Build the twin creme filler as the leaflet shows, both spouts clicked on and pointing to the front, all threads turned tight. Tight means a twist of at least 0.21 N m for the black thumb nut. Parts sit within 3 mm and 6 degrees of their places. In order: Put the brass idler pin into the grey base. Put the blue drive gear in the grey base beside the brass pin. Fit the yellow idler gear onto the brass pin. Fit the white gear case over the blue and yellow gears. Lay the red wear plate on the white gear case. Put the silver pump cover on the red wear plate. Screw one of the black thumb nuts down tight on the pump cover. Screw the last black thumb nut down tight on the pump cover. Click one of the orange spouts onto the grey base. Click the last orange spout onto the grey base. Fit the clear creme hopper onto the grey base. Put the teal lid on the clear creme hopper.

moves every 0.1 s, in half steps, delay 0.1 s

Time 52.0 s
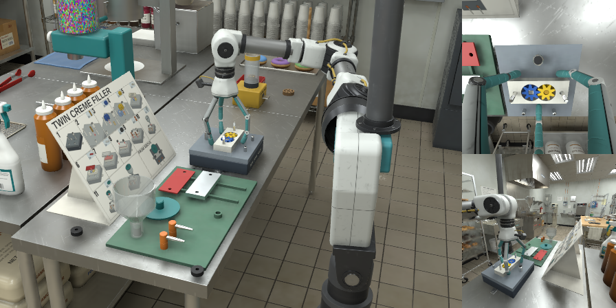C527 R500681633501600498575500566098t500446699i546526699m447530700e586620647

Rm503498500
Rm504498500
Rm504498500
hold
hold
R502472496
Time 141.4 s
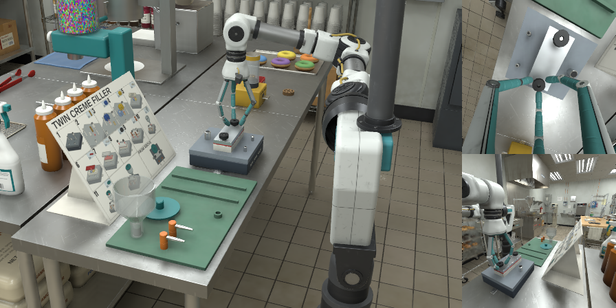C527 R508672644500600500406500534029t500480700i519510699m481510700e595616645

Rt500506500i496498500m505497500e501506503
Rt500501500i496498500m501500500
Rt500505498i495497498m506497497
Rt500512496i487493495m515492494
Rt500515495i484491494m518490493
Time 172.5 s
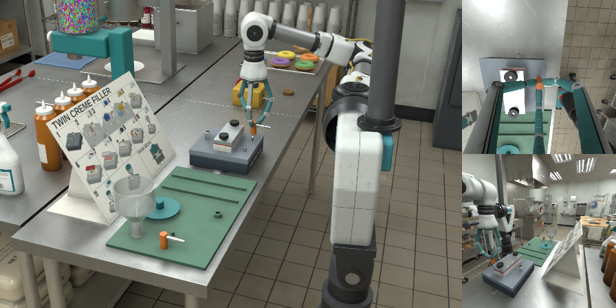C527 R522669636504600500570498428013t500489698i511507699m487507699e605619643

R498506499t500520493i470485486m530484486
R501510498t500520492i470484485m531484485
R502510496t500520492i469484484
R502512496t500521492i468483484m532483484
R502512496m533483484
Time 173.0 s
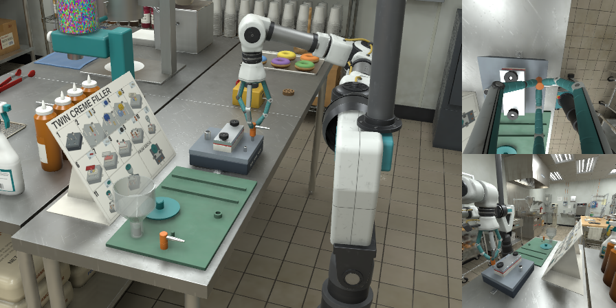C527 R522671636505600500571497430012t500490698i511507699m487507699e605619643

R502512496t500522491i467482483m534482483
R501512498
R501512498
R501512498
R502508496
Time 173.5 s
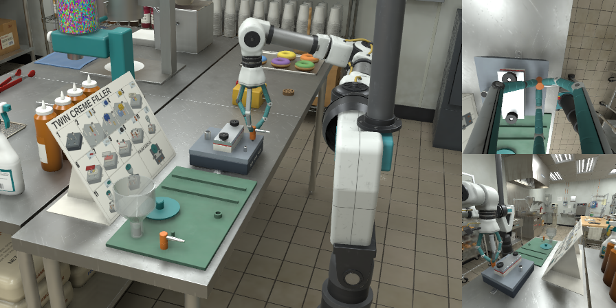C527 R522674636505600500571497430012t500490698i511507699m488507699e605619643

R502504496
hold
Rt500524490i463481480m538481480
Rt500525490
hold
R501498498497498501500
hold
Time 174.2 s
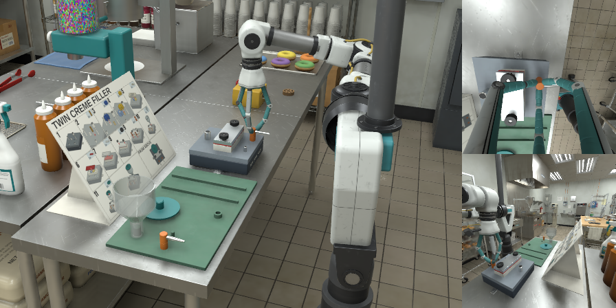C527 R522675636505600500571497430012t500490698i511507699m488507699e606619643

R500502500497498501500
R501508498
R501514498500498500500
R501520498
R501522498
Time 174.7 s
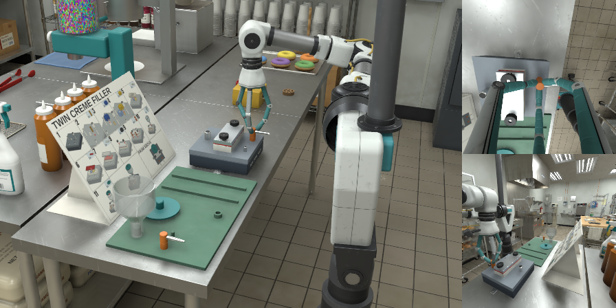C527 R522675636504600499572496431012t500490698i511507698m488507698e606619643

Rt500526488i465479481m536479481
hold
hold
R501506498
R502496496t500520492i473484487m527484487
R502494496t500507498i490494497m510494497
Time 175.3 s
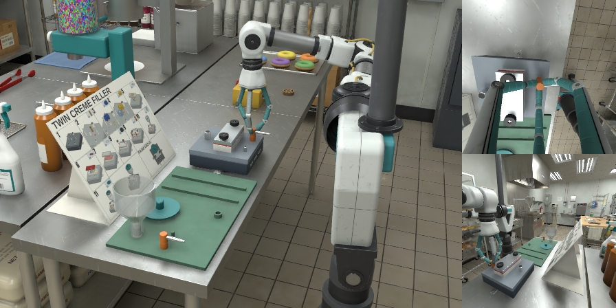C527 R522675637504600499572496431012t500490697i511507698m488507698e606619643

Rt500499500i501500500m500501500
R502496496502500501500t500499500i501501500m500501500
Rt500499500i501501500m499501500
Rt500499500i501501500m499501500
Rt500494500i505502500m496502500
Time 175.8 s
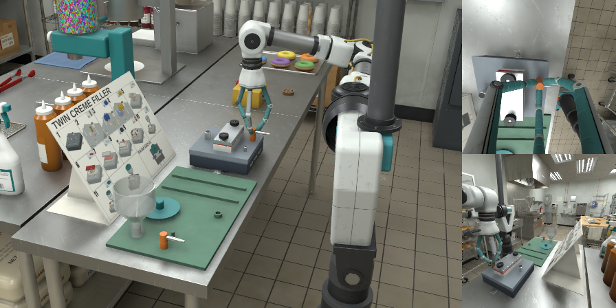C527 R522675637504600499572496431017t500488698i514509699m486509699e606619643

Rt500491501i506503500m495503500
Rm496502500
Rt500496501
Ri501500501
Rt500499501m500500501
hold
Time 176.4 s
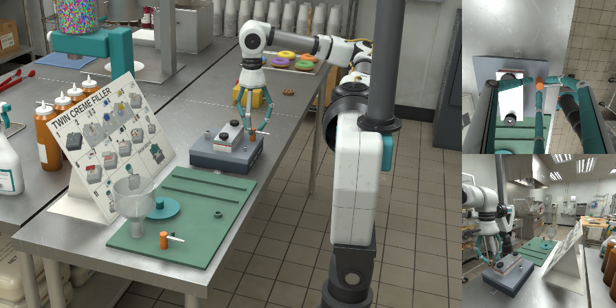C527 R522675637504600500572497431033t500477700i520511700m481511700e606619643

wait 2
R498470495
R493444483500498500500t500499500m499500500
R480438441499488502500
R466452395499478502500
R455474357499470502500
